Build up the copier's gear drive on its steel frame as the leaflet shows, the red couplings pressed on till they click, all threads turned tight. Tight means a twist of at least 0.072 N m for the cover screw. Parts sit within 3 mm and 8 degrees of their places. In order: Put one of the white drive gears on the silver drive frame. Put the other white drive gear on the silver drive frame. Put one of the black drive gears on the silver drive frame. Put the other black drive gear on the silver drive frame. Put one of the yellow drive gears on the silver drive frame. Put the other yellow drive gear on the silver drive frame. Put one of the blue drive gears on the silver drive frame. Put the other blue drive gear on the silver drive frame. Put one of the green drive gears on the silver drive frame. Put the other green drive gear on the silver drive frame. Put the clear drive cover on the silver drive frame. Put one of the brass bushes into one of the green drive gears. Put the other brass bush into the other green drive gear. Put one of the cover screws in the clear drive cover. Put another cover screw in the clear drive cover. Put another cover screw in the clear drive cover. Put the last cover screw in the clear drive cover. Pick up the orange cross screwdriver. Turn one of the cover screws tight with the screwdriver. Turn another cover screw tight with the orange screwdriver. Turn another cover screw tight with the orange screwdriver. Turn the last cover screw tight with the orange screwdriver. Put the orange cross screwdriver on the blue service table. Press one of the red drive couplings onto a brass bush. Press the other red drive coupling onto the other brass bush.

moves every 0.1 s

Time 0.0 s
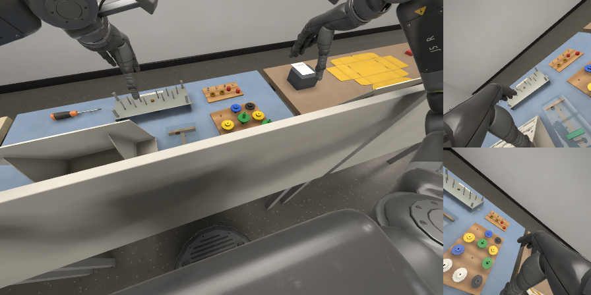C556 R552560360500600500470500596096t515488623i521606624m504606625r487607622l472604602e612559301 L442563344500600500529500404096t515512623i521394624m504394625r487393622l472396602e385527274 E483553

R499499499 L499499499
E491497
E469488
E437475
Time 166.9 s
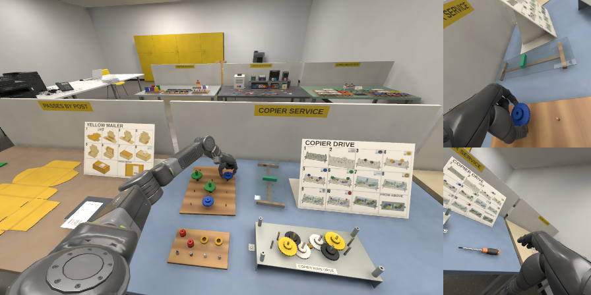C532 R636598243525591535552458574096t515488623i521606624m504606625r487607622l472604602e589590138 L502637408500600500407500463028t515483624i515425625m506456563r490459557l478459551e433591339 E538530

L528484469
L535488463e495500498
L539491459500500500500r499498499e500501499
L539492458e504502500
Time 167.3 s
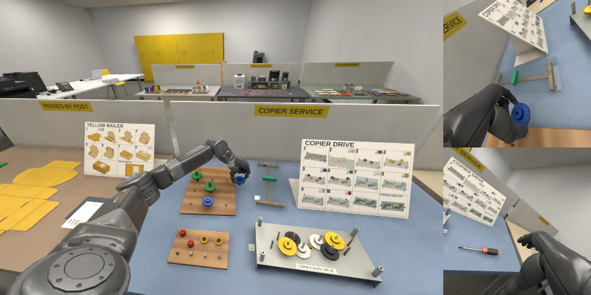C532 R636598243525591535552458574096t515488623i521606624m504606625r487607622l472604602e589591139 L516633393500600500407500463028t515483624i515425625m506455563r490457556l478458551e431591339 E538530

L539492459
L539491460
L539491459
L538491459
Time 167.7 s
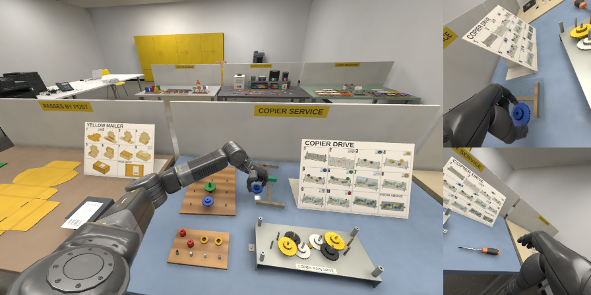C532 R636598243525591535552458574096t515488623i521606624m504606625r487607622l472604602e588590139 L531630376500600500407500463028t515483624i515425625m506455563r489457556l478458550e436593339 E538530

L538491459
L539491459
L539492459
L538491460
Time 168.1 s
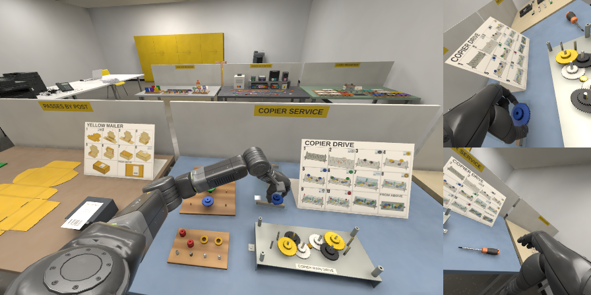C532 R636598243525591535552458574096t515488623i521606624m504606625r487607622l472604602e588590139 L547626359500600500407500463028t515483624i515425625m506455563r489457556l478458550e448596339 E538530

L538491459
L538491459
L538491459
L537491459e541498494
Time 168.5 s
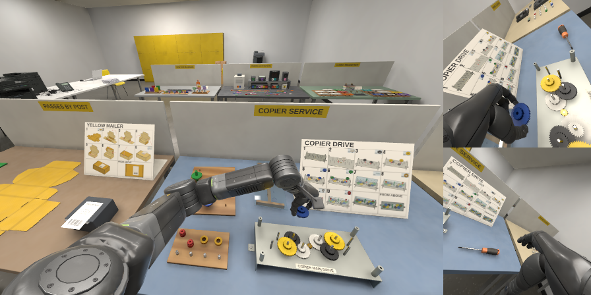C532 R636598243524591535552458574096t515488623i521606624m504606625r487607622l472604602e588590139 L563623342500600500407500463028t515483624i515425625m506455563r489457556l478458550e463598338 E538530

L538491459
L538491460
L537491460
L536492460t502483497
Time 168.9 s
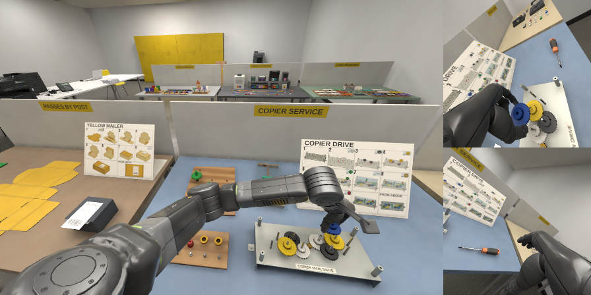C532 R636598244524591535552458574096t515488623i521606624m504606625r487607622l472604602e588590139 L579620325500600500407500463028t515483624i515425625m506455563r489457556l478458550e481597333 E538530

L530494467
L521498476
L511501488
L503504496
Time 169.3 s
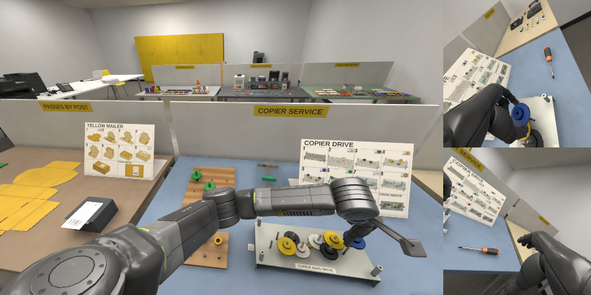C532 R636598244524591535552458574096t515488623i521606624m504606625r487607622l472604602e588590139 L587619316500600500407500463028t515483624i515425625m506455563r489457556l478458550e491596328 E538530

hold
L498502501
hold
L499500500
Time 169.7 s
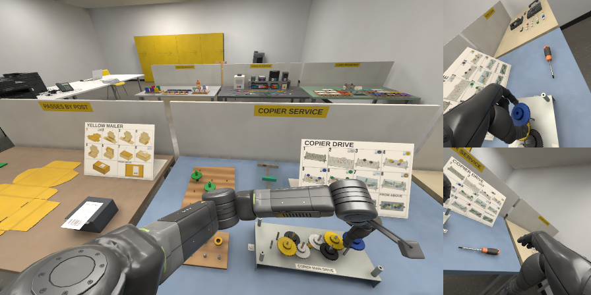C532 R636598244524591535552458574096t515488623i521606624m504606625r487607622l472604602e588590139 L587620316500600500407500463028t515483624i515425625m506455563r489457556l478458550e491597328 E538530

hold
hold
hold
hold
L498499501
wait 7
L499498500501500500500
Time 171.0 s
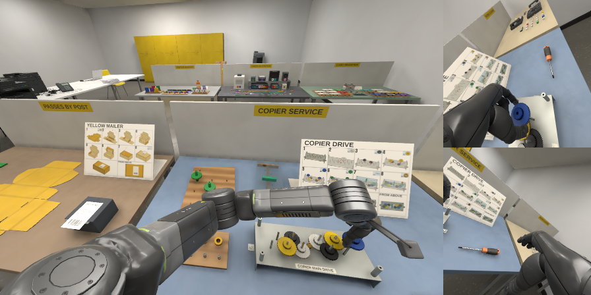C532 R636598244524591535552458574096t515488623i521606624m504606625r487607622l472604602e588590139 L586620316500600500407500463028t515483624i515425625m506455563r489457556l478458550e491597328 E538530

L499499500
L499501499
L499504500
L499504500
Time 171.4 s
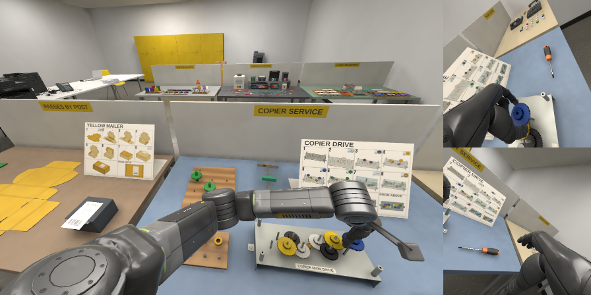C532 R636598244524591535552458574096t515488623i521606624m504606625r487607622l472604602e588590139 L586621316500600501407500463028t515483624i515425625m506455563r489457556l478458550e491597328 E538530

L499503501
hold
hold
hold
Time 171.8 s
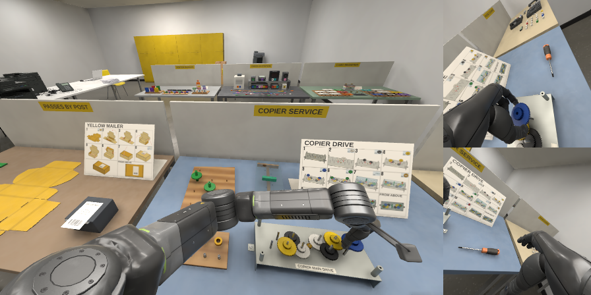C532 R636598244524591535552458574096t515488623i521606624m504606625r487607622l472604602e588590139 L586622316500600501407500463028t515483624i515425625m506455563r489457556l478458550e491598328 E538530

L499506500
L499514500
L499519501
L499518501
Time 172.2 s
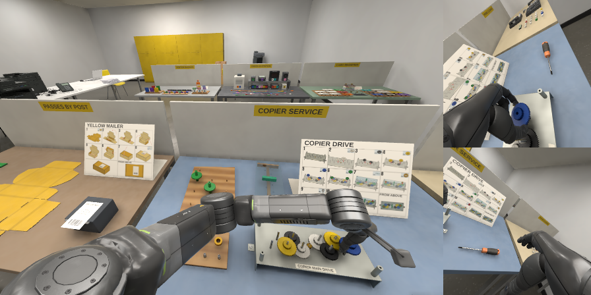C532 R636598244524591535552458574096t515488623i521606624m504606625r487607622l472604602e588590139 L586628316500600501407500463028t516483624i515425625m506455563r489457556l478458550e490600327 E538530

L498515501
L499511501
L499506501
L499503500t501487498i501512498
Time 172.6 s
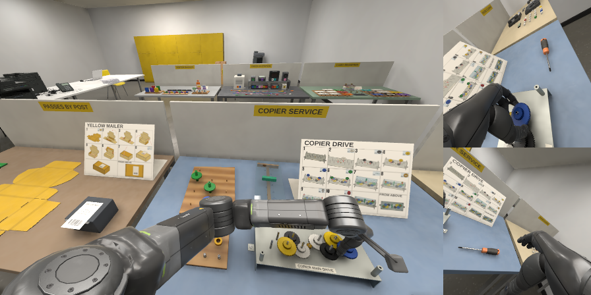C532 R636598244524591535552458574096t515488623i521606624m504606625r487607622l472604602e588590139 L586632316500600501407500463028t516483624i515425625m506455563r489457556l478458550e489602326 E538530

Lt500496500i500504500
Lt500501500i500499500
Lt500501500i500499500
Lt500502500i500499500
Lt500502500i500498500
Lt500503500i500497500
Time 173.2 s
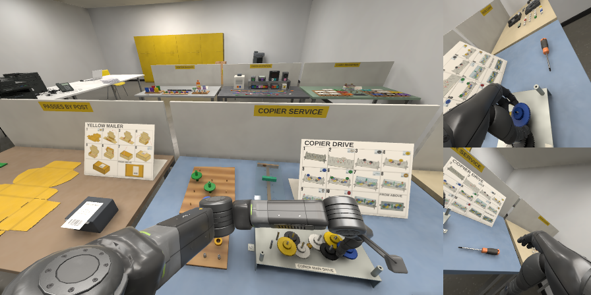C532 R636598244524591535552458574096t515488623i521606624m504606625r487607622l472604602e588590139 L586632316500600501407500463033t516486625i515422626m506455563r489457556l478458550e489603326 E538530

Lt500502500m500500501r500501501l500500501
Lt499500500m500501505r500502504l500501503
Lm500502507l501503504
Lm500501507r500501506l501501504
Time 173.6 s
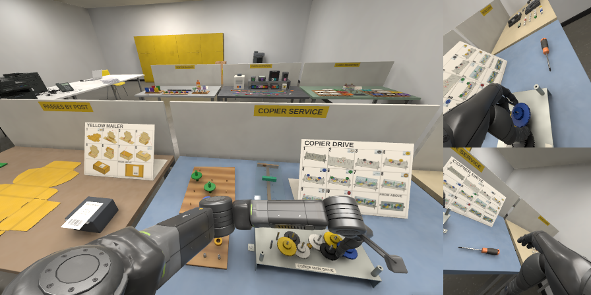C532 R636598244524591535552458574096t515488623i521606624m504606625r487607622l472604602e588590139 L586632316500600501407500463034t515487625i515420626m506457569r490459559l478461554e489603326 E538530

Lm500500506l501500502
Lr500500502l500500502
Lr500500502l500500502
L499496501m500500501r500500502e502495503
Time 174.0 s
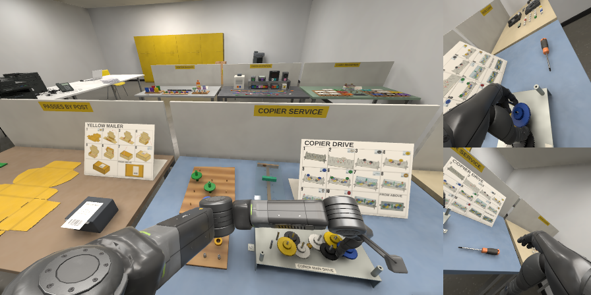C532 R636598244524591535552458574096t515488623i521606624m504606625r487607622l472604602e588590139 L586632316500600501407500463034t515487625i515420626m506457573r490459563l478460557e489603326 E538530

L499491501r500500502l501500502
L499482501r500500502
L498474501
L492473506t500502500i500497500r500501501l500500501
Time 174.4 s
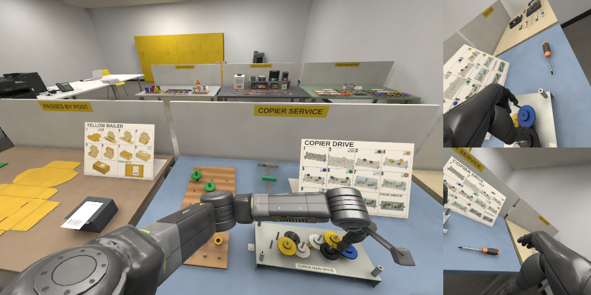C532 R636598244524591535552458574096t515488623i521606624m504606625r487607622l472604602e588590139 L586624317500600501407501463034t515487625i515420626m506457574r490459566l479461558e489599328 E538530

L481481514
L470491524
L462499532
L457503535
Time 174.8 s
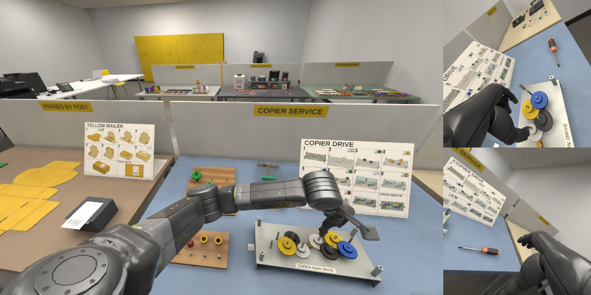C532 R636598244524591535552458574096t515488623i521606624m504606625r487607622l472604602e588590139 L573621327500600501407501463037t515489625i515417626m506457574r490460566l478461559e480598333 E538530

L456505536
L456504535
L456505535e453496510
L457505535499500500500e454494508
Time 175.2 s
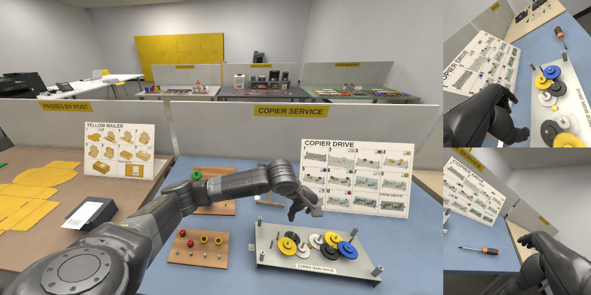C532 R636598244524591535552458574096t515488623i521606624m504606625r487607622l472604602e588590139 L556624341500600501407500463037t515489625i515417626m506457574r490460566l478461559e460599338 E538530

L456505536e454493505
L456505535
L456504534
L455505531
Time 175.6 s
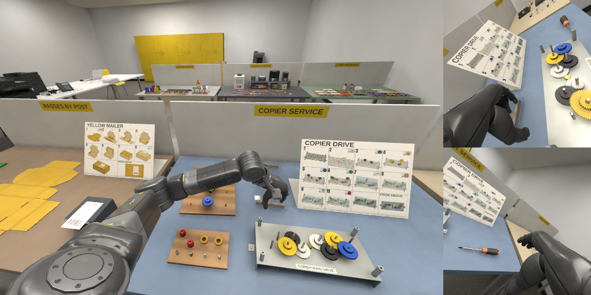C532 R636598243524591535552458574096t515488623i521606624m504606625r487607622l472604602e588591139 L538626355500600500407500463037t515489625i515417626m506457574r490460566l478461559e442596339 E538530

L452505526
L449505520
L447505516
L446505514
